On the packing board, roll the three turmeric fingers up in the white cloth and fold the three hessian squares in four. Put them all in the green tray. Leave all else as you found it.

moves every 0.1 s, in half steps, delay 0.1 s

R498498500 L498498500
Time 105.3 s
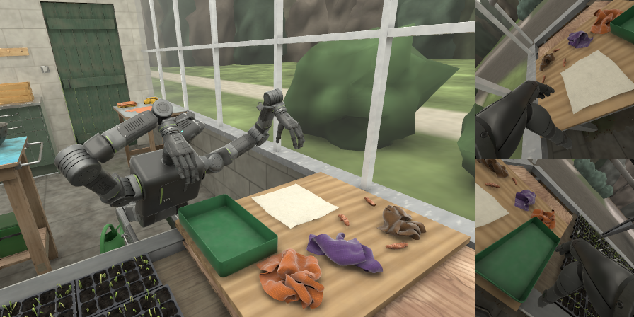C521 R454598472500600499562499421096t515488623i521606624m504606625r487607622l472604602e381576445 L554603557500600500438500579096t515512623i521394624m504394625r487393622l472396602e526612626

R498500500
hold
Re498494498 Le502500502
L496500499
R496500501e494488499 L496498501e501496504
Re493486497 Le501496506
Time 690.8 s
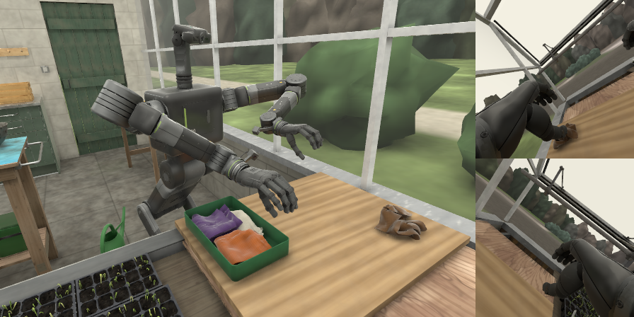C521 R526596407544579457557438446055t515512625i521582625m504582625r488583622l472584610e426530428 L562588489544571445456571555060t515491624i521416626m504416625r487415622l473413609e569545593

R480498494500504500500 B501501508
R476498490500504500500 B501501509
R474498491500504500500 B502501511
R469498490500506500500 B502501513
R465500487500506500500 L498498500 B502501515
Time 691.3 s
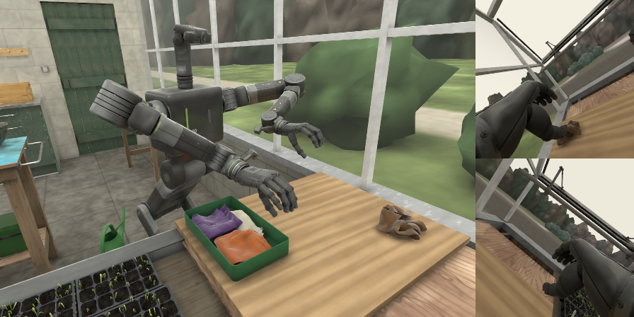C521 R526596407544579457557438445055t515512625i521582625m504582625r488583622l472584610e426530426 L565588494547571447454571554060t515491624i521416626m504416625r487415622l473413609e568545597

R463498487500506500500 B502500516
R460496485500506500500 B502501517
R456498482500508500500 B502501518
R454498483498508500500 B503501519
R454498483500508500500 B503501521
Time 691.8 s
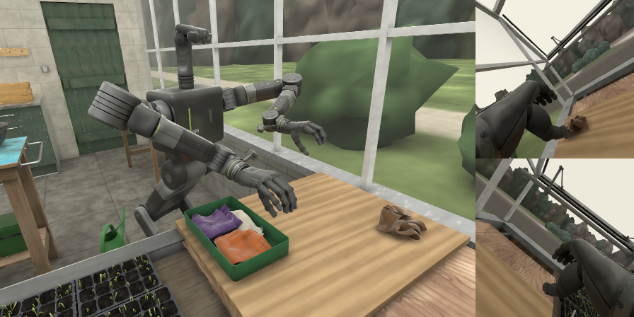C521 R526596407545579457557438446055t515512625i521582625m504582625r488583622l472584610e426531423 L569588501550571450451571550060t515491624i521416626m504416625r487415622l473413609e566545605

R451498481500508500500 B503501522
R449498481500510500500 B503501522
R447498480500510500500 B503502522
R447498480500508500500 B503502523
R446498482500510500500 B503501524
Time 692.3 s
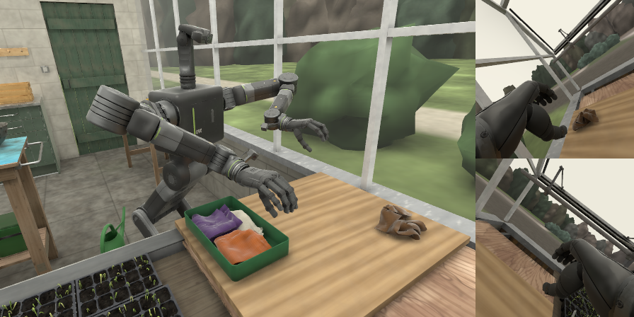C521 R526596407545579458557438446055t515512625i521582625m504582625r488583622l472584610e426533419 L575588511554571454446571546060t515491624i521416626m504416625r487415622l473413609e562545614

R445496480500510500500 B503501524
R445498478500510500500 B503501523
R445498478500510500500 B503502524
R447498480498510502500 B503502524
R447498480498510500500 B503501524
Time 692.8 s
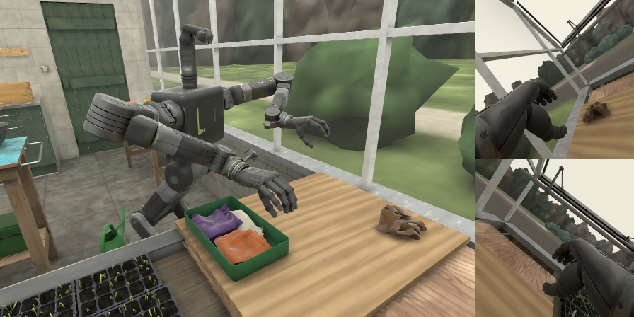C521 R526596407544579457557438446055t515512625i521582625m504582625r488583622l472584610e425537416 L579588523558571460442571541060t515491624i521416626m504416625r487415622l473413609e558545624

R449498481500508500500 B503501523
R449500479500508500500 B503501522
R451498481500508500500 B503501521
R454498483500508500500 B503501520
R456498482500508500500 B503502520
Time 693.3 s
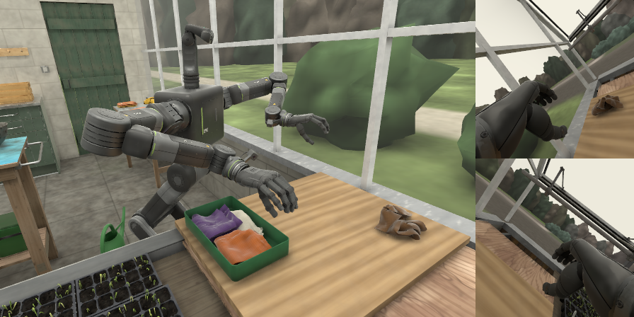C521 R526596407545579458557438446055t515512625i521582625m504582625r488583622l472584610e421546414 L583588534561571465439571536060t515491624i521416626m504416625r487415622l473413609e552545633

R458498486500508500500 B502501519
R461498487500508500500 B502501518
R463498487500506500500 B502501516
R467498486500506500500 B502501514
R471498489500506500500 B502501513
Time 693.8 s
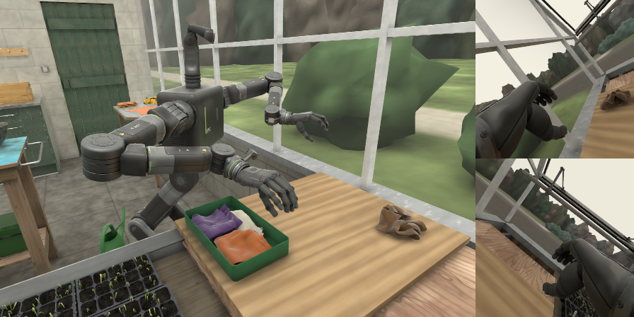C521 R526596407545579458557438446055t515512625i521582625m504582625r488583622l472584610e416563415 L584588542564571469437571532060t515491624i521416626m504416625r487415622l473413609e548545639

R476498490500504500500 B502501512
R480498492500504500500 B501500510
R482498493 B501500508
R485500495500502500500 B501500507
R489500496500502500500 B501501505
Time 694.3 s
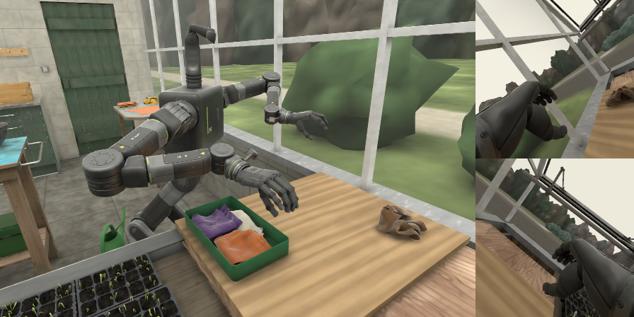C521 R527596407545579458557438446055t515512625i521582625m504582625r488583622l472584610e415572418 L585588547565571471436571529060t515491624i521416626m504416625r487415622l473413609e545545643

R494498499 B500500503
hold
hold
hold
hold
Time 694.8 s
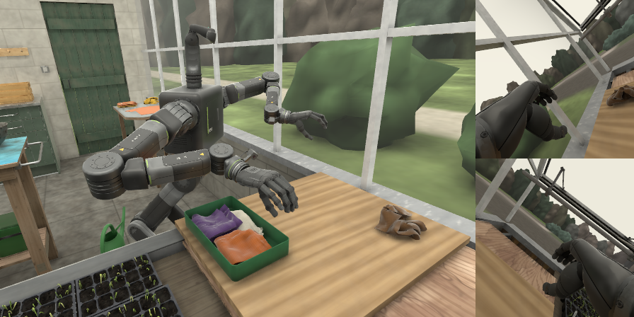C521 R526596407545579458557438446055t515512625i521582625m504582625r488583622l472584610e414574418 L585588548565571471436571529060t515491624i521416626m504416625r487415622l473413609e545545643

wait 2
R500500500
R502504498502502500500
R501510494e498510502
R502514491504504497500e501522506
R504522491506506497500e503528506
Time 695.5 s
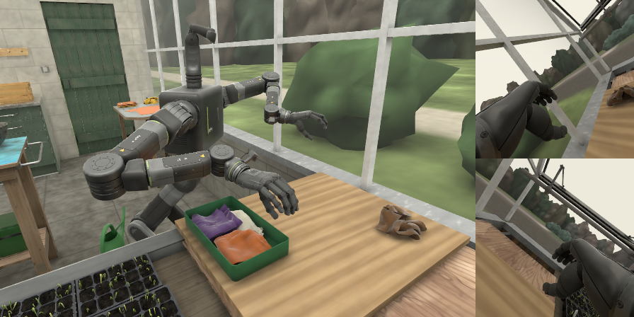C521 R527598406545579459556439444055t515512625i521582625m504582625r488583622l472584610e415576419 L585588548565571471436571529060t515491624i521416626m504416625r487415622l473413609e545545643

R506526491506504497500e505530507
R511532492507504497500e507532507
R515538495507504497500e514536508
R520540500507502497500e518540509
R528544507509502496500e524544508
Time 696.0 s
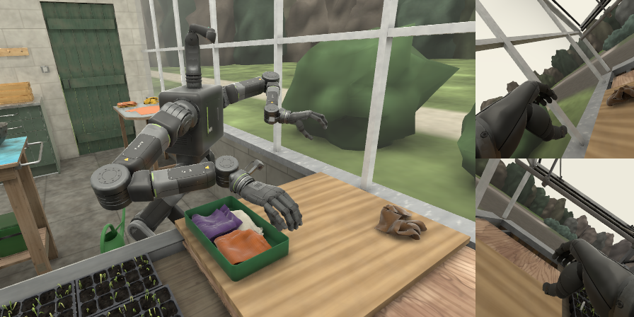C521 R530608404546581462552441438055t515512625i521582625m504582625r488583622l472584610e418585421 L585588548565571471436571529060t515491624i521416626m504416625r487415622l473413609e545545643

R535546513509500496500
R543546522509496496500e538542509
R553546530507494497500e546540507
R561542541507492497500e554540508
R569538552506490497500e560536507
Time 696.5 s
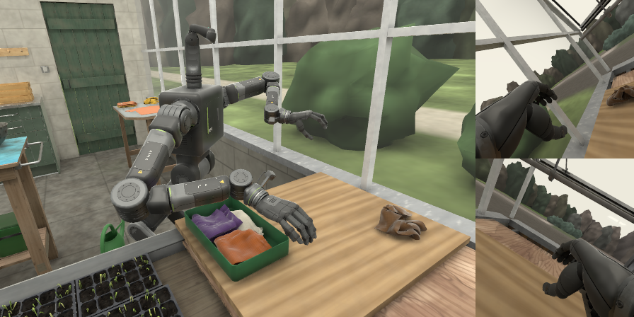C521 R543621411549582471552445435055t515512625i521582625m504582625r488583622l472584610e429597423 L585588548565571472436571529060t515491624i521416626m504416625r487415622l473413609e545545643

R575532561503486495500e567530507
R579524568501484496500e571524507
R579518572499482496500e574518506
R580510576495480497500e577510507
R578502578493478495500e577502507
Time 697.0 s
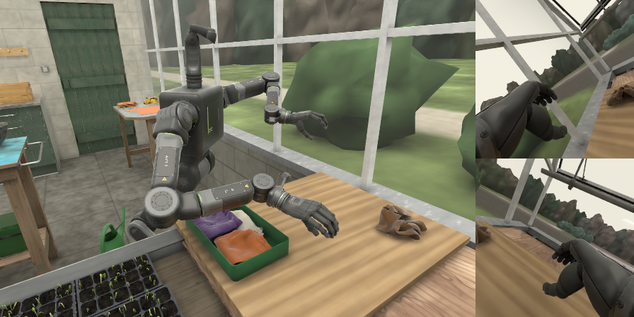C521 R565628430556580478560443444055t515512625i521582625m504582625r488583622l472584610e449603425 L585588548565571472436571529060t515491624i521416626m504416625r487415622l473413609e545545643

R572494576491478496500e573496506
R566492575489480496500e573490506
R560488568487480496500e568484505
R555484563487482496500e562482506
R547484554487484496500e556480505
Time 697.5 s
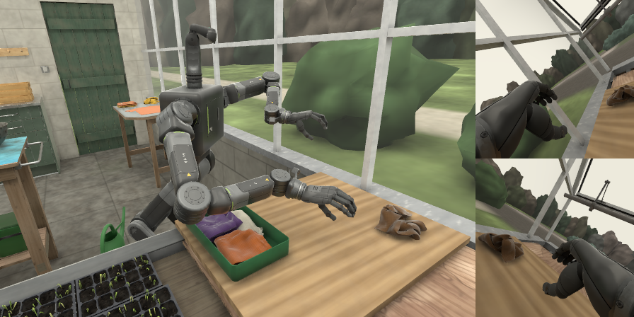C521 R583625450562576481567436462055t515512625i521582625m504582625r488583622l472584610e468600427 L586589548565571472436571529060t515491624i521416626m504416625r487415622l473413609e545545643

R540482549487484494500e550478505
R532484541487486496500e540480504
R525484532489490496500e534482506
R517488523491492498500e525484503
R511492516494494499500e519488502
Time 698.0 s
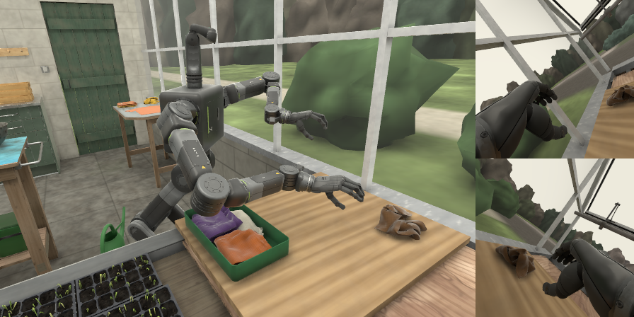C521 R592622460567571480568430477055t515512625i521582625m504582625r488583622l472584610e479595429 L586588548565571471436571529060t515491624i521416626m504416625r487415622l473413609e545545643

R506492509496496499500e511494502
Re504498501
hold
R498498500
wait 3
R506502501501500506500t500505500i500495500m500495500r500495500l500496500
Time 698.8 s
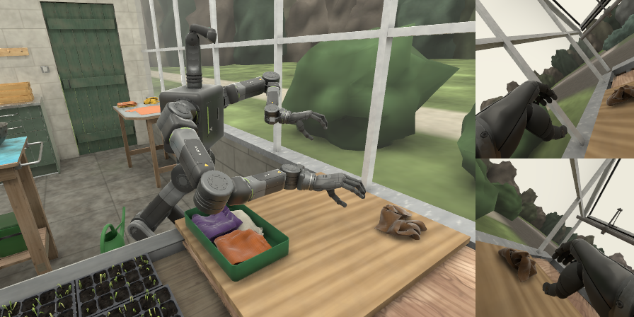C521 R593621461568571480568429480055t515512625i521582625m504582625r488583622l472584610e480594429 L586589548565571471436571529060t515491624i521416626m504416625r487415622l473413609e545545643

R516508501502498512500
R529516501505496517500t500505500i500495500m500495500r500495500
R535522501506494521500t500500499i500499500m500499500r500496500l500496500
R539522501507494523500t500505499i500497499m500498499
R537522501507494523500t500502500i500498500m500498500l500500499
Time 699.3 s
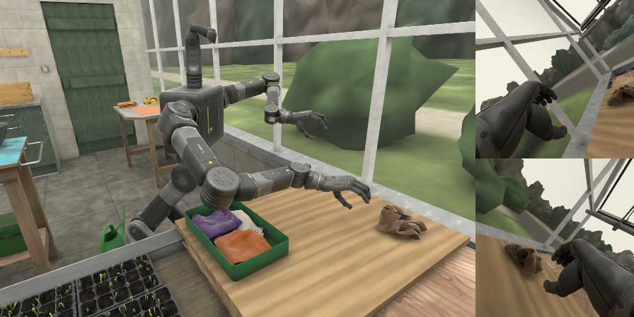C521 R600626461557581485578441480045t515517624i521576625m504577625r488576622l472578610e488591432 L586589548565571471436571529060t515491624i521416626m504416625r487415622l473413609e545545643

R537520501507492523500m500499500l500499500
R536520499505492524500t500505500i500497500m500498500l500499500e547466519
R539522501505494526500t500501500i501500500m500499500e552464525
R539524501507494523500t500499500i500501500e551470531
R535528499506496521500
